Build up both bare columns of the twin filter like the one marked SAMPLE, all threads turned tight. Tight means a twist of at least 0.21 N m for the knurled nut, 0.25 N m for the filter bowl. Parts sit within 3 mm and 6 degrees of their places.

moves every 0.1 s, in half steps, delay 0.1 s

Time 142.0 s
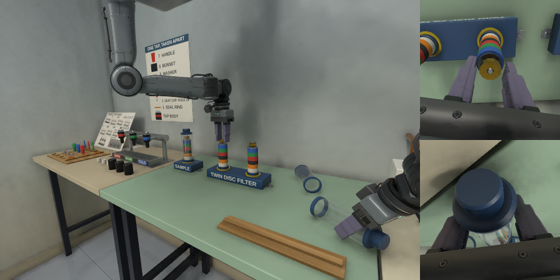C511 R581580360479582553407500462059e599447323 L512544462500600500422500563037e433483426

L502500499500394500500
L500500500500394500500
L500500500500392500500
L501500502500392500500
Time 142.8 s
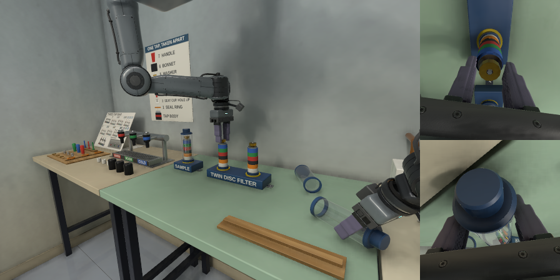C511 R581580359479582553407500462059e599447323 L512544462500600500438500421029e439483429

hold
hold
hold
hold
L498500501500546500500
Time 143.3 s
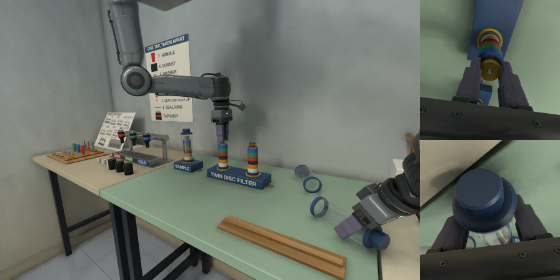C511 R581580359479582553407500462059e599447323 L512544462500600500445500417027e440483429

L498500501500592500500
L498500501500608500500
L498500501500610500500
L500500500500608500500
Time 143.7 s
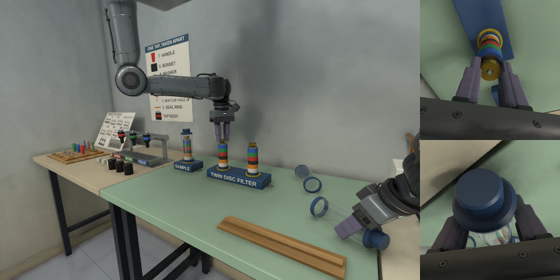C511 R581580359479582553407500462059e599447323 L512544462500600500402500479027e435483426

L501500502500608500500
L501500502500610500500
L501500502500608500500
L501500502500608500500
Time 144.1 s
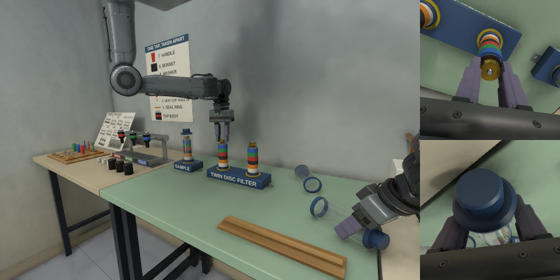C511 R581580359479582553407500462059e599447323 L511544462500600500419500558027e431483424

L501500502500608500500
L503500500500608500500
L503500500500608500500
L503500500499608498500
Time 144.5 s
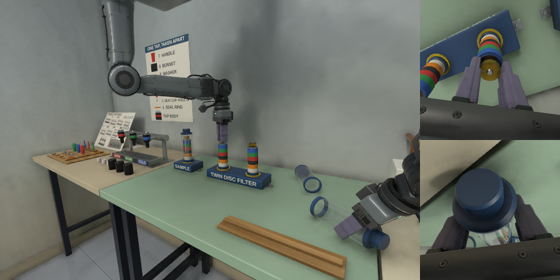C511 R581580359479582553407500462059e599447323 L511544462499600500489500599027e430482423

L503500500499608498500
L502500499500608500500
L503500498500608500500
L503500498500606500500
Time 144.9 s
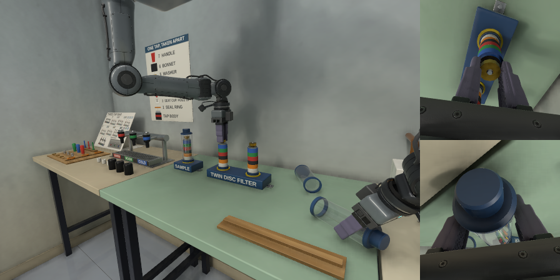C511 R581580359478582553407500462059e599447323 L511544463499600500567500575027e432482423

L503500498499606498500
L503500498499608498500
L500500497500608500500
L500500497500606500500
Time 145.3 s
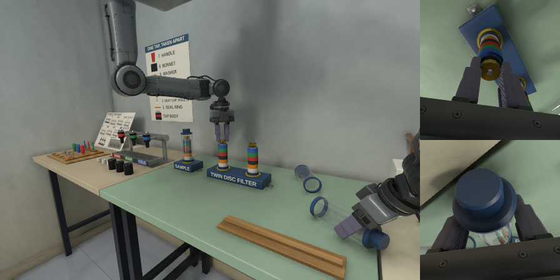C511 R581580360478582553407500462059e599447323 L512544463500600500600500501027e435483424

L500500497500608500500
L500500497500608500500
L500500497500606500500
L500500497500608500500e518500507
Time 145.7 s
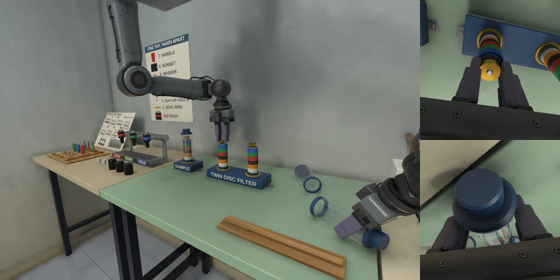C511 R581580360478582553407500462059e599447323 L512544463500600500568500426027e439483426

L499500498500608500500e510500503
L499500498500608500500e507500502
L499500498500606500510e508500504
L499500498501602502500e508500504
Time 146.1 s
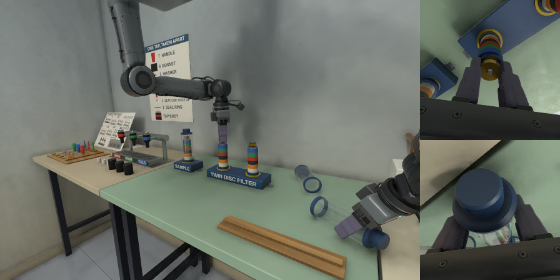C511 R581580360479582553407500462059e599447323 L512544462501600500491500400027e441483427

L499500498501590502500
L500500500500554500500
hold
hold
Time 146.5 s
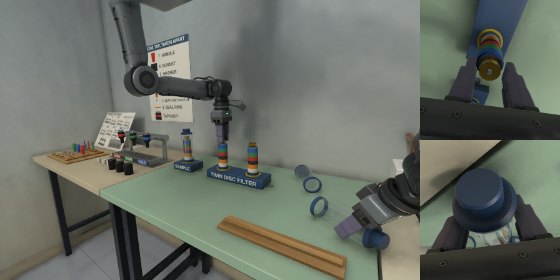C511 R581580360479582553407500462059e599447323 L512544462500600500449500414037e443483429

hold
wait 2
R500484500500498497500 L500500500500454500500
R500468500501494494500 L500500500500408500500
R502462499502486486500 L499500498500394500500
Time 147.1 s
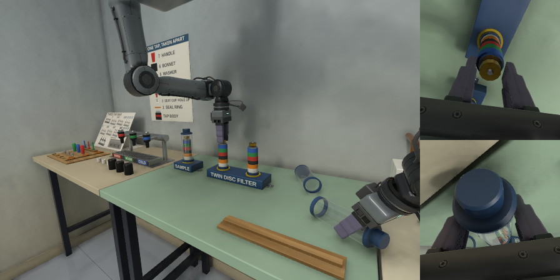C511 R581578360479582553408502461059e601443322 L512545462500600500473500404037e441483427

R501466502504480479500 L500500500500392500500
R500470503504476475500 L498500501500392500500
R498474504504474475500 L500500500502394499500
R500476503504474475500 L502500499502394499500
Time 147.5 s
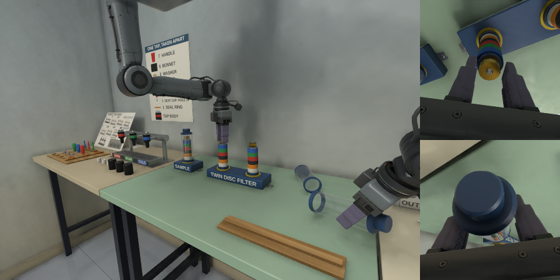C511 R581570360485584552417517447059e604436320 L512545462500600500553500415037e436483424

R500476503504476475500 L500500500500392500500
R500476503504476475500 L500500500500392500500
R500476503504474475500 L500500500501394502500
R500476503504474475500 L500500503501394502500
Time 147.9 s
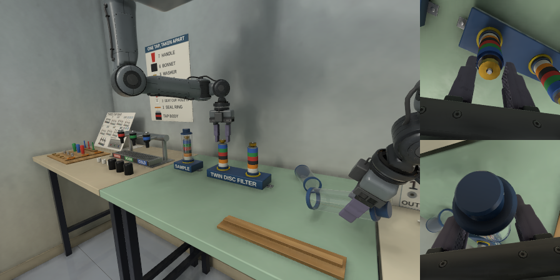C511 R581565361491585551434534433059e605432318 L512545462500600500599500483037e433483423

R500474503505474474500 L500500500502394499500
R500474503505476474500 L500500500502394499500
R500476503504476475500e496488481 L500500500500392500500
R501476504504474475500e493488478 L500500500500392500500
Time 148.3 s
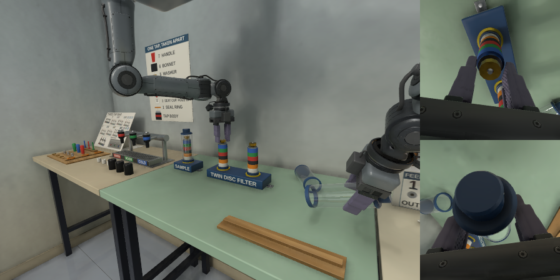C511 R580560361498585553457547423059e605429315 L512545462500600500579500561037e431483423

R500474503504474475500 L499500498500394500500
R498474504505476474500 L500500500500394500500
R501476504505476474500 L501500502500394500500
R500476503504474475500 L500500500500394500500
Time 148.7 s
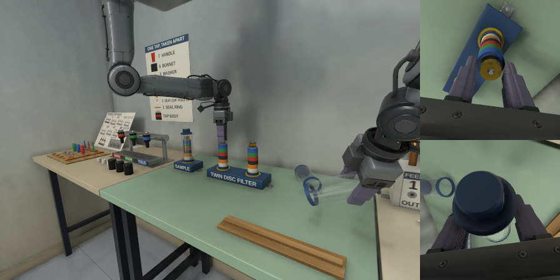C511 R580554362505583556483556419059e604427312 L512545462500600500507500600037e431483423

R498474504504474475500 L500500500501394502500e512500516
R498474504504476475500 L500500500501392502500
R500474503504476472500 L501500502500392500500
R498474504504474472500 L500500500500394500500
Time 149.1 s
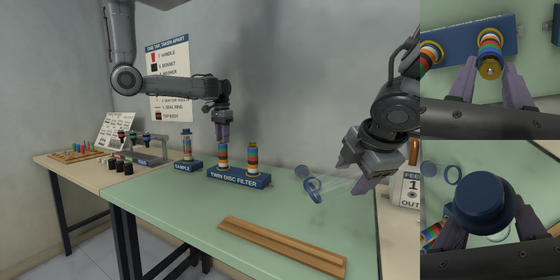C511 R580548363510580559511558419059e604425311 L512545462500600500431500572037e434483425

R498474504504474475500e495494486 L502498499500394500500
R499474506504474475500 L501500502500392500500
R498474504504474475500 L500502500498392501500
R499474506505476474500 L500500500500394500500
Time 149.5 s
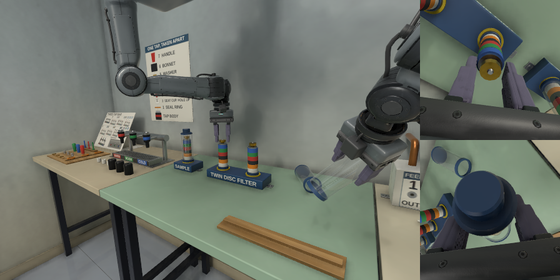C511 R580543364513576563539555426059e604424308 L512545462500600500400500497037e438483428

R498474504505476474500 L502500499500394500500e511498504
R495474504504474475500 L500500500500392500500e501498502
R498474504504474475500 L498500501500394500500e497498502
R499474506505474474500 L500500500500394500500e498498501
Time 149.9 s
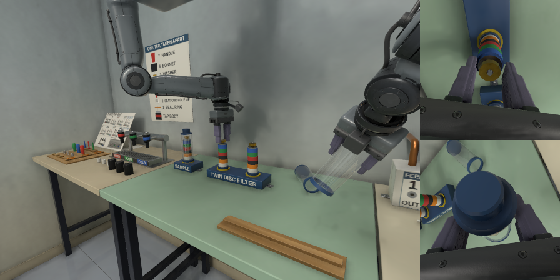C511 R579537365515571568563546438059e603422307 L512545462500600500435500424037e439483428

R498474504505476474500 L500500500500398500463e500498500
R497474502504476475500 L500500500500428500500
R495474504504474475500 L500500500500462500500e497500500
R498474504504474475500
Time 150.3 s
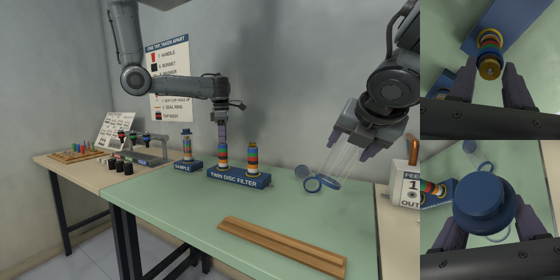C511 R578531366515566574582533453059e603420306 L512544462500600500493500400030e439483428

R496474505504476475500e496486488 L497500500500498500500
R496474505504476475500
R494474502504474475500
R496476505504476475500
